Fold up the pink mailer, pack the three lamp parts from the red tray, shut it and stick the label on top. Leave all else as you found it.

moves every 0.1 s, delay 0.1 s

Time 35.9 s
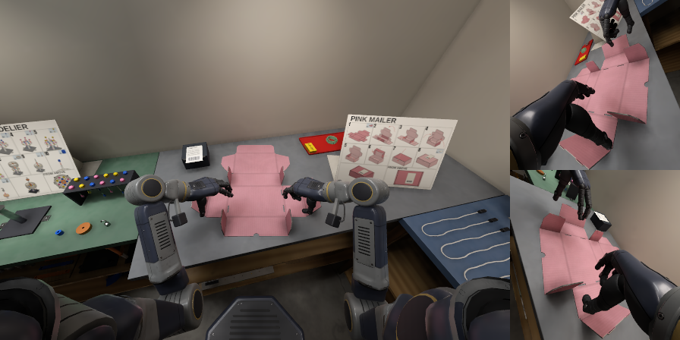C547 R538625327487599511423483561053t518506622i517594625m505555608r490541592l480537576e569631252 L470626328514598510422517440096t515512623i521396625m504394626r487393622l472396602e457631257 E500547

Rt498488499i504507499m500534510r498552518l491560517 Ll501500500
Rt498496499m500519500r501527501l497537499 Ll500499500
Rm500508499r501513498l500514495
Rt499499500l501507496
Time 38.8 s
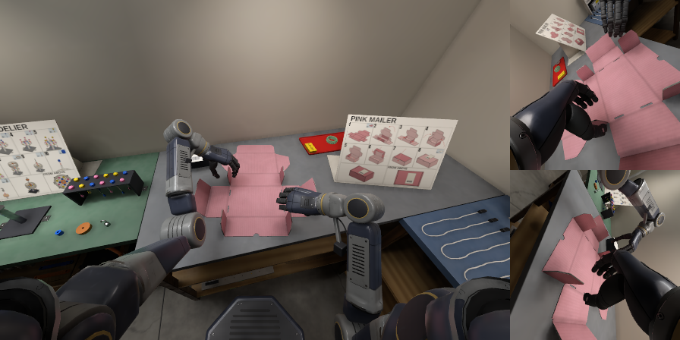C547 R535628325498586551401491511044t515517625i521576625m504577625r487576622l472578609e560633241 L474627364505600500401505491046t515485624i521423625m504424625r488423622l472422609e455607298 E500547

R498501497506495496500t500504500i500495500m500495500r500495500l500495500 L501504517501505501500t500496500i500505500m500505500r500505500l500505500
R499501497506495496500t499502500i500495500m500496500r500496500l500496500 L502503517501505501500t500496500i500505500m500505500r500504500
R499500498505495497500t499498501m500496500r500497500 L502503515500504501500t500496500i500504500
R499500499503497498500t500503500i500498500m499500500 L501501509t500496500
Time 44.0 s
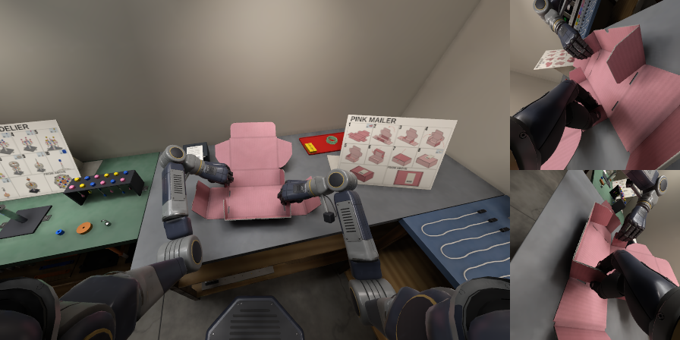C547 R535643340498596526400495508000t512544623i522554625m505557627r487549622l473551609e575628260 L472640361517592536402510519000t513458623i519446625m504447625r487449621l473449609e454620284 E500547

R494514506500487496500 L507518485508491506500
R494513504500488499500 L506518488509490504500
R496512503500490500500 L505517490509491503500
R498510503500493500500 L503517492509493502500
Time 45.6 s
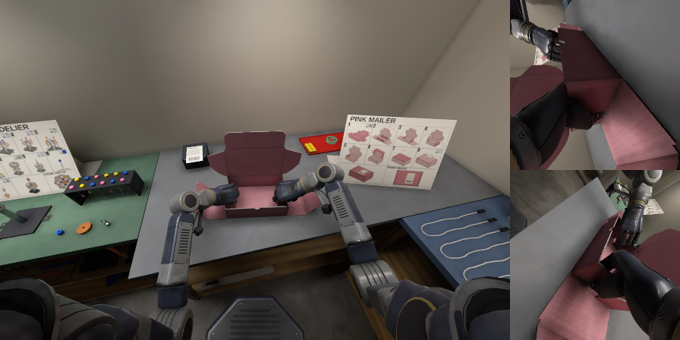C547 R531649343494597525401497486000t512544623i522554625m507557627r487550622l473551609e578624269 L476648353495569572400497496000t514458623i519446625m504447625r487448621l473449609e453633246 E500547

Rt511534480
hold
L499509497
hold
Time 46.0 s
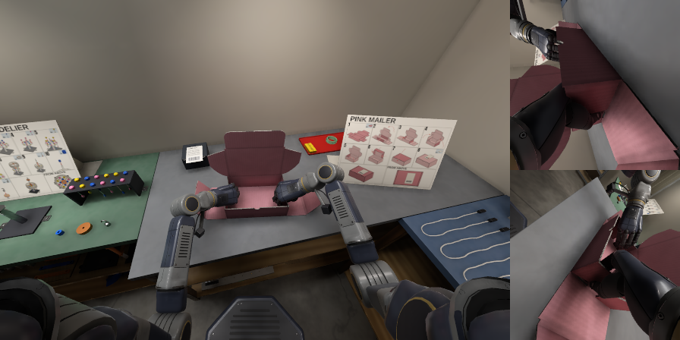C547 R531649343494597525401497486000t513544623i522554625m507557627r487549622l473551609e577624269 L476648353494568573400497494000t514458623i519446625m504447625r487448621l473449609e452633244 E500547

hold
R500502500t506518492i498490496m499492496
R500501500t501500500i500499500m500499500
Rt500499500i500501500m500501500r500502500l500502500
Rt500498500i501502500m501503500r500503500l500503500
Rt500497499i500504499m501504499r500505500l500505500
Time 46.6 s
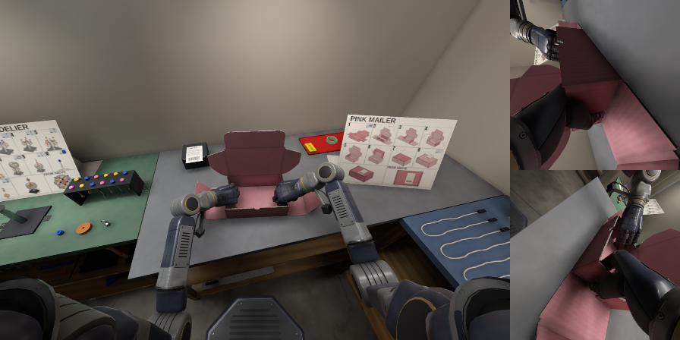C547 R531649343494597525401498486001t513541624i522556625m507559627r487551622l473553609e577624269 L476648353493568573400497494000t514458623i519446625m504447625r487448621l473449609e452633244 E500547

Rt501493500i500506500m500505499r500510500l500508500
Rt502492500m498502499r500508499
Rt502494501i499501500r500507500l500507500
Ri499499500m498499499r500503500
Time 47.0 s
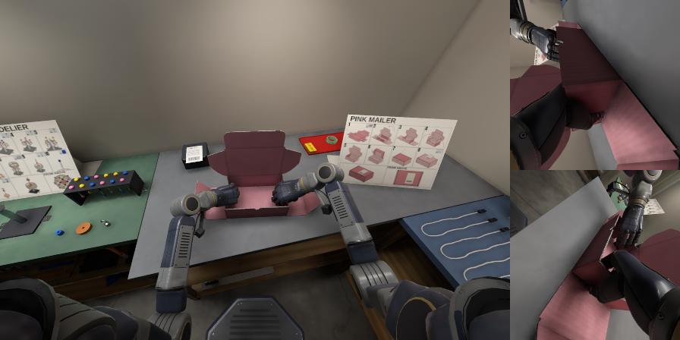C547 R531649343494597525401498486013t514534624i522562625m506562626r487560621l473561609e577624268 L476648353493568573400497494000t514458623i519446625m504447625r487448621l473449609e452633244 E500547

R500496499t501497500i499501500m499501499r500504500l500505500
R501477498499500504500t501498501m499501500
R502458498497500509500t500496500i500504500m499504500r500504500l500504500
R504453498495500511500
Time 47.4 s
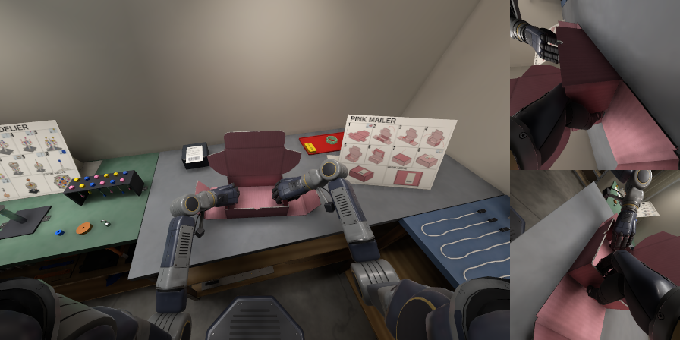C547 R532639343488597523401491486017t515531624i521563625m504563625r487564621l472566609e579623271 L476648352493568573400497494000t514458623i519446625m504447625r487448621l473449609e452633244 E500547

R507457498495499511500t500496500i500504500m500504500r500503500l500503500
R515466502495499511500t500496500i500504500m500503500r500503500l500504500
R524475506494500512500t500496500i500504500m500504500r500504500l500504500
R529481507494500513500t500495500i500505500m500504500r500505500l500505500
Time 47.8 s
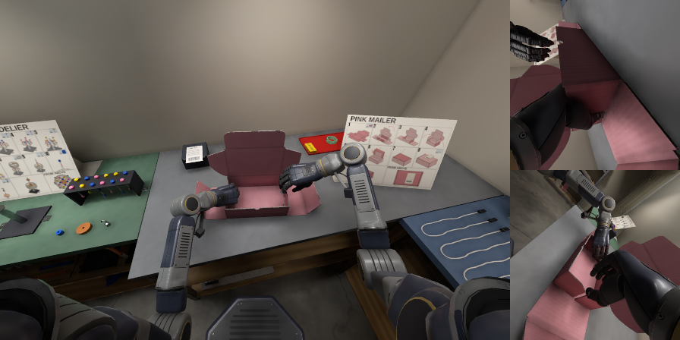C547 R538624343471594515405472487027t515526624i521568625m504568625r487568622l472570609e583618277 L476648352493568573400497494000t514458623i519446625m504447625r487448621l473449609e452633244 E500547

R531484508495499513500m500504500
R531486508495499513500t500495500i500505500m500504500r500505500l500505500
R530487508495500513500t500496500m500504500e517485508
R526491508495500512500t500494500i500505500m500505500r500505500l500505500e520483507
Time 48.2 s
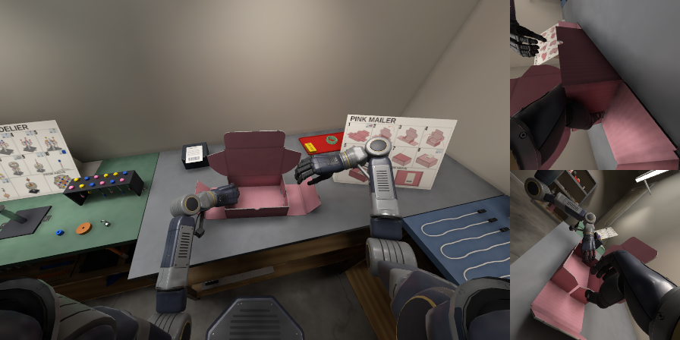C547 R550617346453588508412454488036t515522624i521573625m504573625r487573622l472575609e586614280 L476648352493568573400497494000t514458623i519446625m504447625r487448621l473449609e452633244 E500547

R523497507494500512500e516484507
R518504507495500510500t500495500i500505500m500505500r500505500l500505500e509487507
R514511507496499508500
R510517507497499508500t500495500i500505500m500505500r500505500l500505500
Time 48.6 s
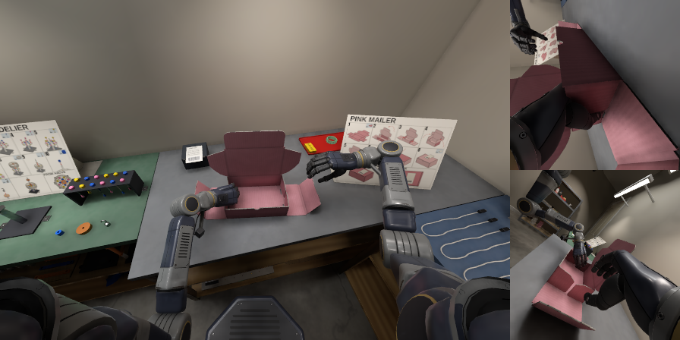C547 R560618350438578500422438493048t514515624i521578625m504579625r487579622l472581609e593606284 L476648352493568573400497494000t514458623i519446625m504447625r487448621l473449609e452633244 E500547

R507521507497500508500m500503500
R506524506497500507500t501494500i500506500m500505500r500506500l500505500
R505522506497500506500m500504500r500504500
R502513503498500504500
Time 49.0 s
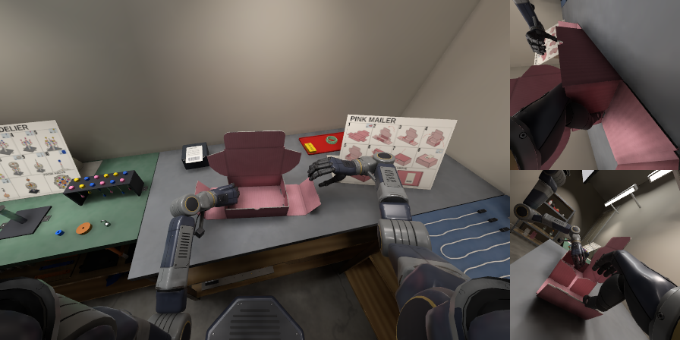C547 R563626352429571497429429495058t515510624i521584625m504583625r487584622l472587609e592603288 L476648352493568573400497494000t514458623i519446625m504447625r487448621l473449609e452633244 E500547

hold
hold
hold
R488518498t500497500i500503500m500503500r500503500l500503499
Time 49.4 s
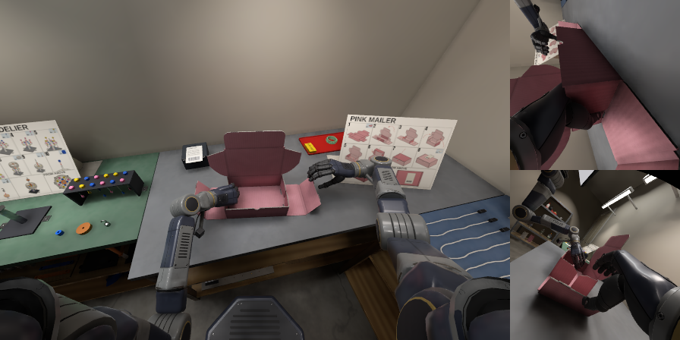C547 R563628353428569496431427496062t515509624i521585625m504585625r487586622l472587609e591600291 L476648352493568573400497494000t514458623i519446625m504447625r487448621l473449609e452633244 E500547

R477534496499501499500
R474533496t500494500i500506500m500506500r500506500l500506498
R478524498t500497500i500502500m500503500r500503500l500503499
R484512498t500494500i500505500m500506500r500506500l500505498
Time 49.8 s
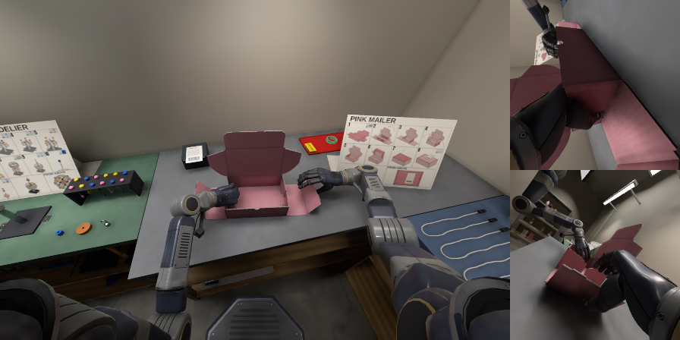C547 R554642352428569496431428497072t515504624i521590625m504590625r487591622l472593608e586605290 L476648352493568573400497494000t514458623i519446625m504447625r487448621l473449609e452633244 E500547

R489502499t500497500i500503500m500503500r500503500l500502500
R490497499t500494500i500506500m500506500r500506500l500504499
R490497499i500503500m500503500r500502500
R493494499500500501500t500493500i500505500m500505500r500505500l500504498
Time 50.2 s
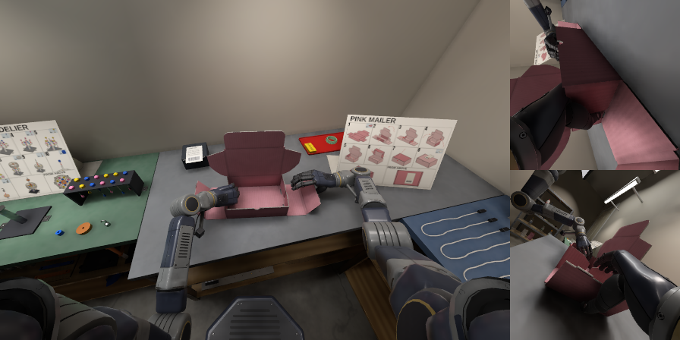C547 R550642352428570496430428497084t515497624i521596625m504596625r487596622l472596606e585608288 L476648352493568573400497494000t514458623i519446625m504447625r487448621l473449609e452633244 E500547

R494491499500500502500t499495500
R494484499500500503500t500495500i500505500m500505500r500505500l500504498
R493479499500500503500t500498499i500504500m500504500r500504500e502504494
R490476498t500499499i500504500m500505500r500505500l500503498
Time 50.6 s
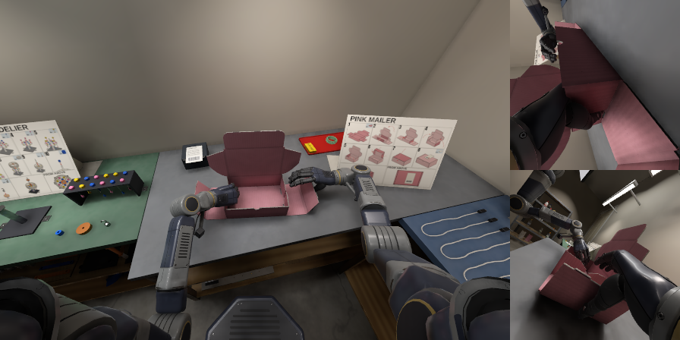C547 R547635352426567496433426497096t516486622i521602625m504601625r487601622l472601604e585610286 L476648352493568573400497494000t514458623i519446625m504447625r487448621l473449609e452633244 E500547

R487475498500500503500t499500500i500503499m500504500r501505500l500503498
R484475499500500505500t500503501
R481476499500500506500i500503499m500503500r500502500l500502499
R479479499500500507500t500507503
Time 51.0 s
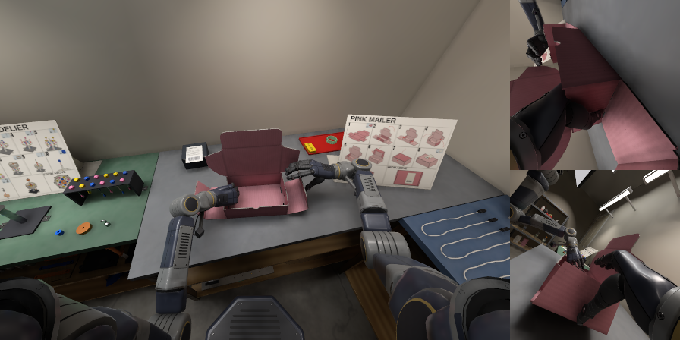C547 R541624351423563496437423497096t515481620i521602626m504605625r488606622l472604602e583613284 L476648352494567574400497494000t514458623i519445625m504447625r487449621l473449609e452633244 E500547

R478484498499500508500t500509504
R479489498499500507500t499509504
R483493499500500505500
R500499499500500501500t500505502
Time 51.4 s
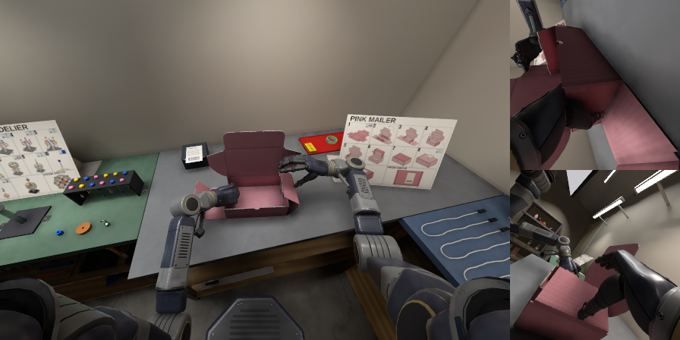C547 R533618351417556496444417498096t515489623i521606624m504606625r487607622l472604602e579615283 L476648352493568573400497494000t514458623i519446625m504447625r487448621l473449609e452633244 E500547

R517506500500500498500
R524513501501500498500
R524518501500500498500
R521522501500500497500t500499500
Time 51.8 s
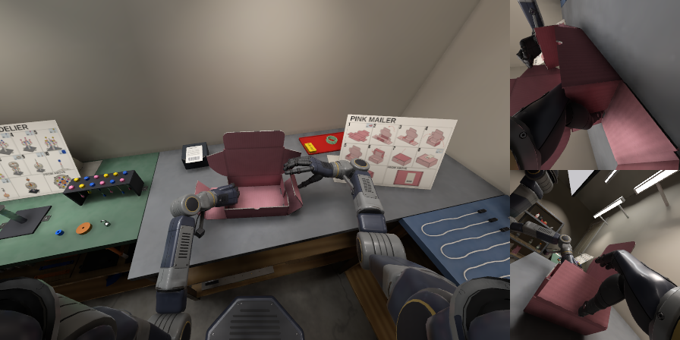C547 R543624351419558496442419498096t515491624i521606624m504606625r487607622l472604602e582612285 L476648352493568573400497494000t514458623i519446625m504447625r487448621l473449609e452633244 E500547

R517524500
R508521500500500498500t500498499
R500517499500500497500t500498499
R491511499
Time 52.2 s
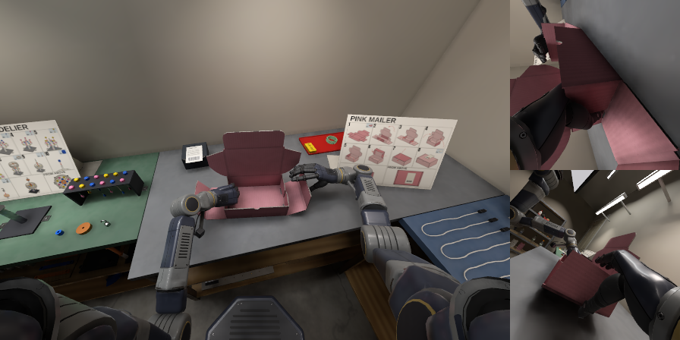C547 R548633352421561496439420498096t515489623i521606624m504606625r487607622l472604602e584610287 L476648352493568573400497494000t514458623i519446625m504447625r487448621l473449609e452633244 E500547

R485505499
R484493499500500502500t500499500e497504496
R486482499500500505500t500501501i500499501m500498500r500499500l500499501e498504496
R487480498500500508500e495505497
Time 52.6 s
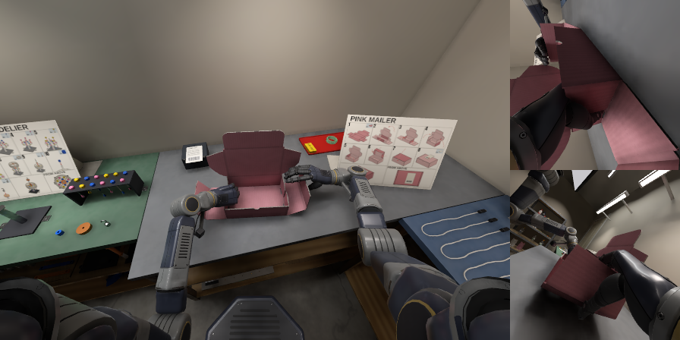C547 R542631351419559496441419498096t515488623i521605624m504606625r487606622l472604602e582612285 L476648352493568573400497494000t514458623i519445625m504447625r487448621l473449609e452633243 E500547

R485482498500500509500i500497501m500496500r500496500l500498501e493506498 L499508497501501500500
R483486498500500508500t500505502i500496501m501500500r500493500l501495503
R483492499499500507500t500512503i499493502m500499500
R484496499499500505500t501517504i499492502m500498500
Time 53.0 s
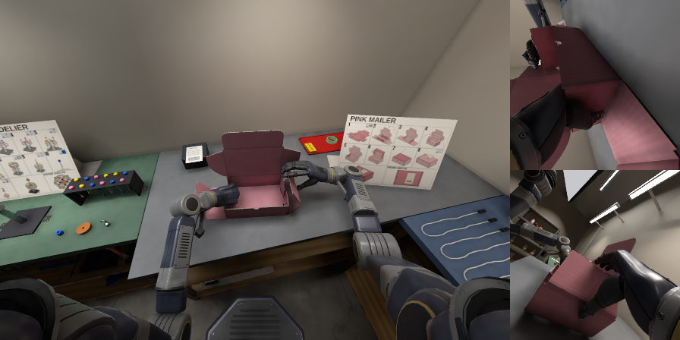C547 R535625351413548496452412498096t515491624i521600626m504604625r487600622l472600605e579614284 L476648352493568573400497494000t514458623i519445625m504447625r487449621l473449609e452633244 E500547

R487500498500500503500t500508502i500497501m500499500
R492502498t500504501i500498500m500499500r500498500l500499501
R496502499
Rt501503500m500499500r500498500
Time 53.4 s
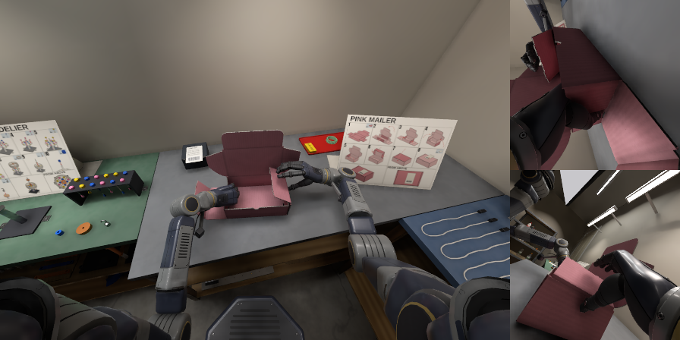C547 R532625351411546496454411498087t514497626i521595627m504603625r487598622l473597606e577616284 L476648352493568573400497494000t514458623i519445625m504447625r487449621l473449609e452633244 E500547

Rt501505501i500499500
Rt501507501i500498500m500498500
Rt501508501i500497500m500497500
Rt501509501i500497500
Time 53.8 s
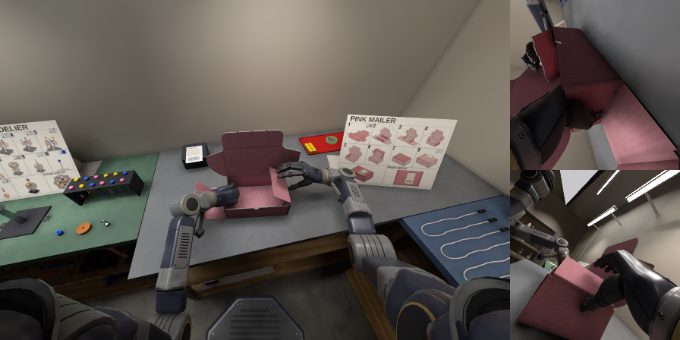C547 R532625351411546496454411498082t515500626i521593627m504601625r487597622l473596606e577615284 L476648352493568573400497494000t514458623i519445625m504447625r487449621l473449609e452633244 E500547

Rt501509501i500497500m500497500
R498500499500500501500t501509500i500496500m500497500
Rt501510500i500496500m500497500r500497500l500499501
R499501499t501510500i500496500m500497500
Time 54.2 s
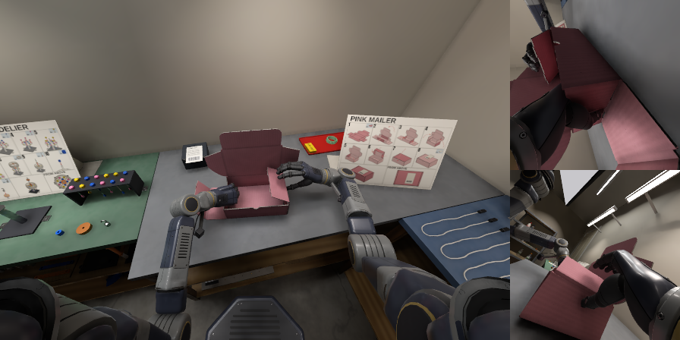C547 R532626351411546496454411498072t515507626i521589627m504597625r487597622l473596606e577615284 L476648352494567574400497494000t514458623i519445625m504447625r487449621l473449609e452633243 E500547

R499502500t501511499i500495500m500496500r500495500l500497501
R499503500500500499500t501511499i500495500m500496500
R498503499500500497500t501511498i500494499m500495500r500495500l500496502
R498502499500500496500t501513498i500492499m500493500
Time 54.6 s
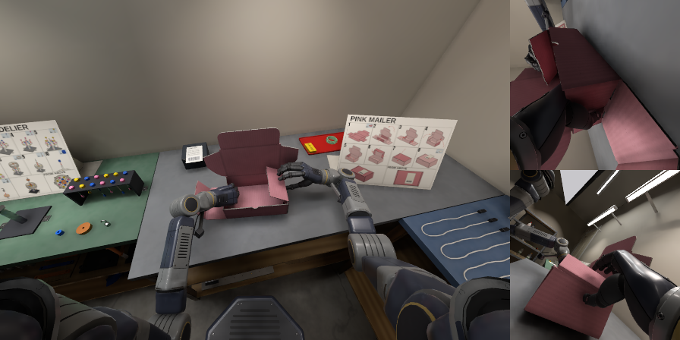C547 R532627351412548496452412498056t515516625i521583626m504592625r487591622l473593608e577615284 L476648352494567574400497494000t514458623i519445625m504447625r487449621l473449609e452633243 E500547

R498502499500500496500t501513497i500491498m500490499r500494500l500495501
R496502499501500492500t500488500i500505500m500495500r500496500l500496501
R494503499501500486500t500486500i500505500m500496500r500495500l500495500
R494503499501500483500t500485499l500498500
